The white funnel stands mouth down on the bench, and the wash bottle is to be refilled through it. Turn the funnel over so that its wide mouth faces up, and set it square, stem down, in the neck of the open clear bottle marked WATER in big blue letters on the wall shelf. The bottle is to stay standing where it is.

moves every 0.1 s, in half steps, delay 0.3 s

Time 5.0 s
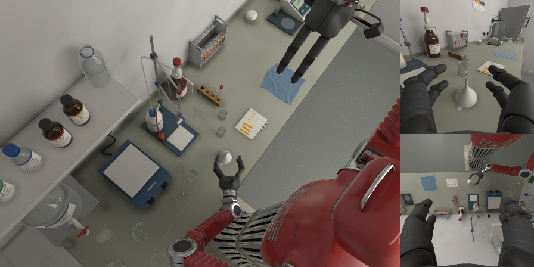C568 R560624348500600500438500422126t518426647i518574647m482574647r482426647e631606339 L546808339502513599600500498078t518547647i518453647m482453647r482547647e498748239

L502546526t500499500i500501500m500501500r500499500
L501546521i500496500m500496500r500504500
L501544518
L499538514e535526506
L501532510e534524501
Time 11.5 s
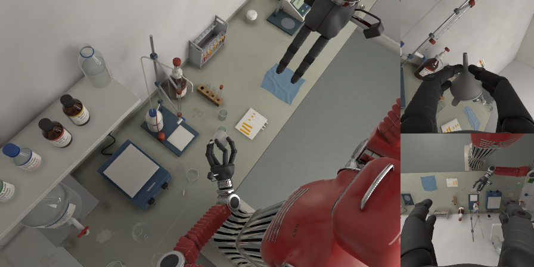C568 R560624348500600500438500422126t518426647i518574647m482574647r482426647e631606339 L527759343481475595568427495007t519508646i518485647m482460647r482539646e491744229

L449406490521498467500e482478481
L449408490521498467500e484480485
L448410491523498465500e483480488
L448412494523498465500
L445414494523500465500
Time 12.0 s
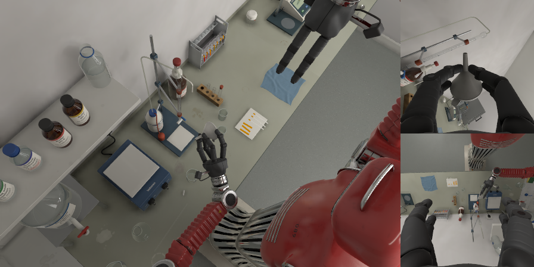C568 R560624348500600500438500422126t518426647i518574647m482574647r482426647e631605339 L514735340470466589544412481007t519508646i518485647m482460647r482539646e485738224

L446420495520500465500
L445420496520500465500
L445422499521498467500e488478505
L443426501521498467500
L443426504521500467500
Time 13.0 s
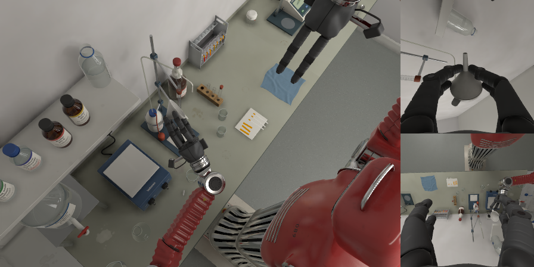C568 R560624348500600500438500422126t518426647i518574647m482574647r482426647e631605339 L484695340445461574488416447007t519508646i518485647m482460647r482539646e479728223

L446444518523500465500
L447448519521500467500
L447448522521500467500
L451454526521500467500
L452456531521500467500
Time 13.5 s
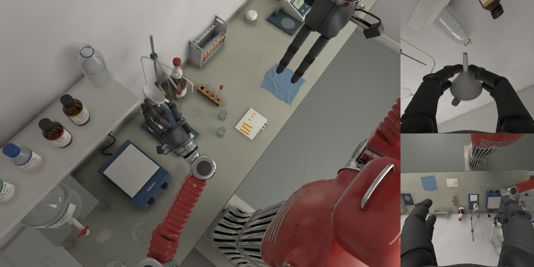C568 R560624348500600500438500422126t518426647i518574647m482574647r482426647e631605339 L469680344434466568464435433007t519508646i518485647m482460647r482539646e479725230

L452458534521500467500
L452462534522502468500
L452464536522502468500
L455466539524502467500
L459470541521502470500
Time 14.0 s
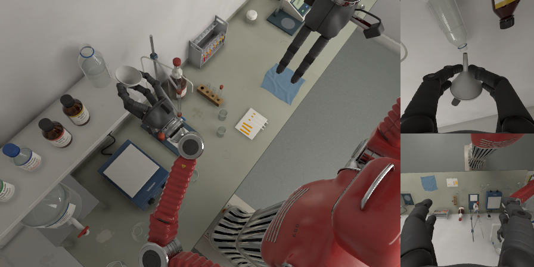C568 R560624348500600500438500422126t518426647i518574647m482574647r482426647e631605339 L456670352426475562449462423007t519508646i518485647m482460647r482539646e481721243

L463474540519500471500
L470480533516500477500
L481484526513502482500
L488490514507502490500
hold
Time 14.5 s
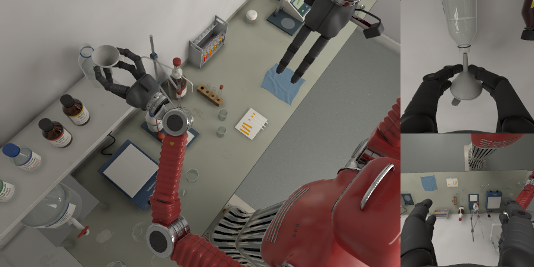C568 R560624348500600500438500422126t518426647i518574647m482574647r482426647e631605339 L445663361421484559442490420007t519508646i518485647m482460647r482539646e486715256

hold
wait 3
L503498497
hold
L503496497
hold
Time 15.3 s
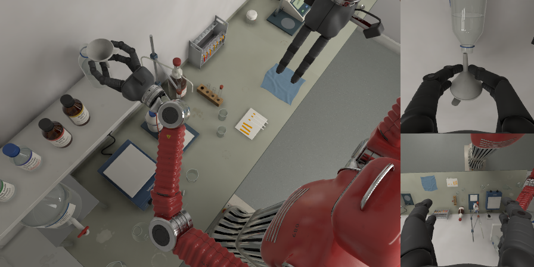C568 R560624348500600500438500422126t518426647i518574647m482574647r482426647e631605339 L442662365421487559440499420007t519508646i518485647m482460647r482539646e488713261

hold
L494482503
L485470511
L477462516
L474466519500500503500
L468468521
L465474524498500504500
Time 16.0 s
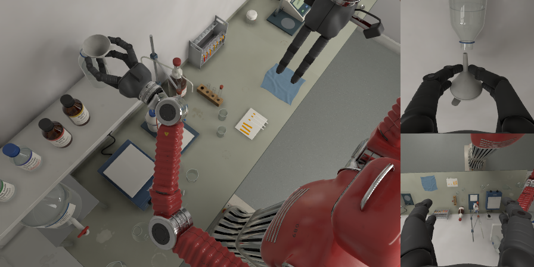C568 R560624348500600500438500422126t518426647i518574647m482574647r482426647e631605339 L440658366420487559440499420007t519508646i518485647m482460647r482539646e488711262

L464482526
L467492523498500504500
L472504520
L478514515
L488520508
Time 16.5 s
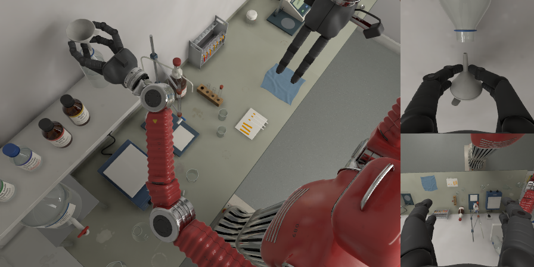C568 R560624348500600500438500422126t518426647i518574647m482574647r482426647e631605339 L430652373421485559441497420007t519508646i518485647m482460647r482539646e489702267

L499522501
L501522499
L501518499
L501514499
L503508497
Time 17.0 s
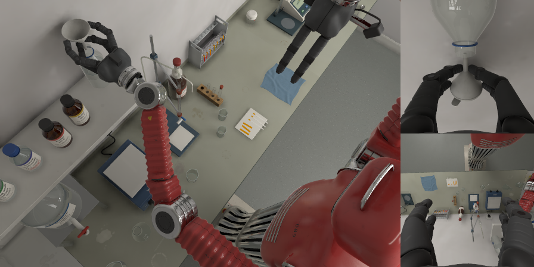C568 R560624348500600500438500422126t518426647i518574647m482574647r482426647e631605339 L426657376421484559441497420007t519508646i518485647m482460647r482539646e490701269

L503502497
hold
hold
hold
Lt500503499i500497500
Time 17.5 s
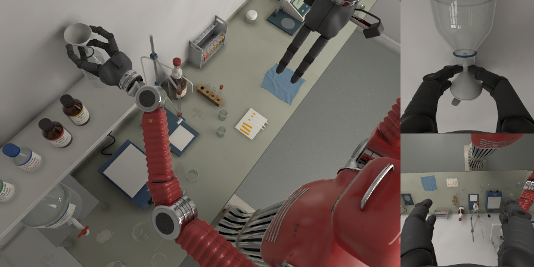C568 R560624348500600500438500422126t518426647i518574647m482574647r482426647e631605339 L426660376421484559441497420007t519508646i518485647m482460647r482539646e490703268

L501496499i500496501
Lt500503499i500495501
Lt500504500i500495501
Lt500506501i500496500
Lt500507501i500496500
Lt500508501i500496500
Lt500508501i500495500
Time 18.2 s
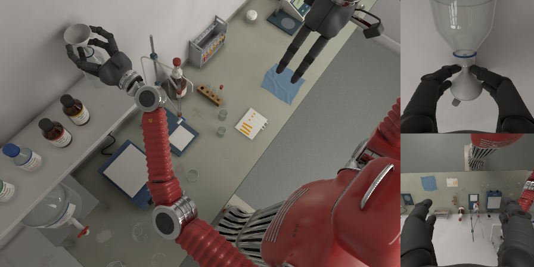C568 R560624348500600500438500422126t518426647i518574647m482574647r482426647e631605339 L426660376421484559441497420016t519512645i518481648m482460647r482539646e490703268

Lt500508501i500495500
Lt500508501i500495500
Lt500507500i500495500
Lt500507500i500495500
Lt500507500i500495500
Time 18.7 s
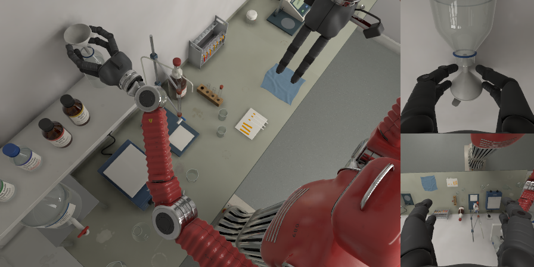C568 R560624348500600500438500422126t518426647i518574647m482574647r482426647e631605339 L426660376421484559441497420034t519524647i518474648m482460647r482539646e490703268

L501498499t500507500i500495500
L501502499t500507500i500495500
L501504499t500507500i500495500
L503506497t500506500i500495500
L503508497i500495500e496504496
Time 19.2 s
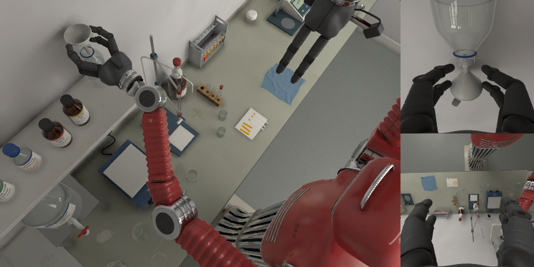C568 R560624348500600500438500422126t518426647i518574647m482574647r482426647e631605339 L426660376421484559441497420052t519535647i518467648m482460647r482539646e490703268

L501510499i500496500e497504497
L501512499i500496499e497506494
L501514499499500501500e500510497
L501514499i500498500e500510497
L501512499
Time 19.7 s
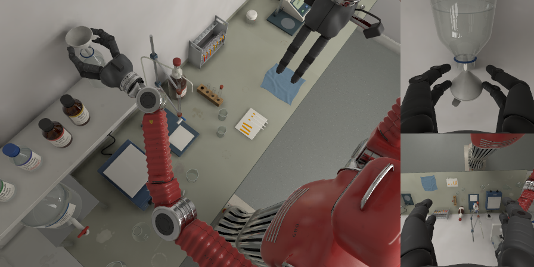C568 R560624348500600500438500422126t518426647i518574647m482574647r482426647e631606339 L426663376421484559441496420066t519543647i518460648m482460647r482539646e490705267

L501512499i500499500
L501510499
L501508499
L501506499t500501500i500499500
L501502499i500499499r500501500
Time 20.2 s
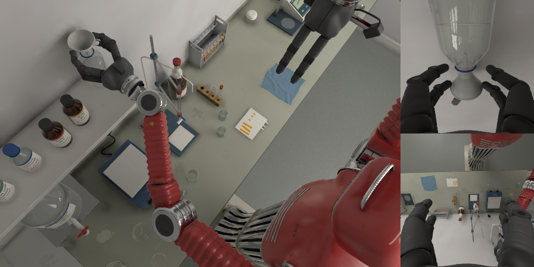C568 R560624348500600500438500422126t518426647i518574647m482574647r482426647e631605339 L426667376421484559441496420070t519543647i518457648m482460647r482539646e490707267

hold
Lt500501500
Li500499500
L504496496m500496499r500505500
L515496489t500503500i500496500m500492499r500508500
L528496480t500507500i500493500m500489499r500511500
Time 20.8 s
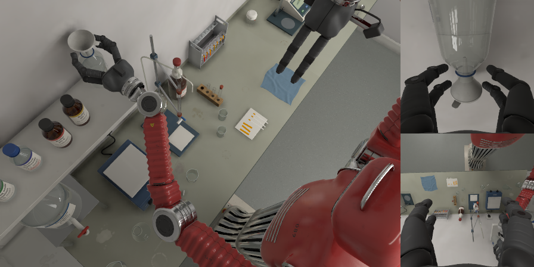C568 R560624348500600500438500422126t518426647i518574647m482574647r482426647e631605339 L426669376421484559441496420071t519544647i518456647m482460647r482539646e490708266

L542494469t500510500i500490500m500488500r500512500
L555492460t500511500i500489500m500488500r500512500
L566484450t500511500i500489500m500488500r500512500
L573480446t500511500i500489500m500489500r500511500
L573474446t500509500i500491500m500492500r500508500
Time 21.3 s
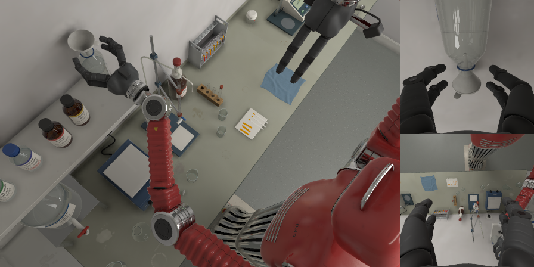C568 R560624348500600500438500422126t518426647i518574647m482574647r482426647e631605339 L431669372421484559440496420085t519550647i518450647m482450647r482550647e489711263

L568472450t500505500r500505500
L554474461
L541478470e495500491
L523484484
hold
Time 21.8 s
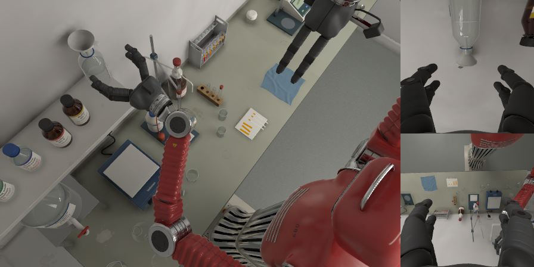C568 R560624348500600500438500422126t518426647i518574647m482574647r482426647e631605339 L448664359421484559440496420115t519566647i518435647m482436647r482564647e487718256

L501498499
hold
hold
hold
hold
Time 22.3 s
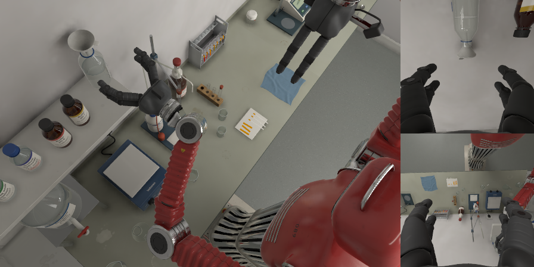C568 R560624348500600500438500422126t518426647i518574647m482574647r482426647e631605339 L453662356421484559441496420116t519566647i518434647m482435647r482566647e486718255

hold
hold
hold
hold
hold
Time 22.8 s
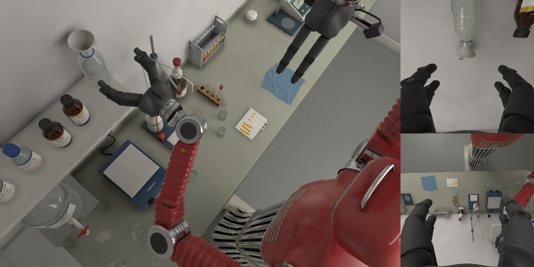C568 R560624348500600500438500422126t518426647i518574647m482574647r482426647e631605339 L453662356421484559441496420116t519566647i518434647m482435647r482566647e486718255

done
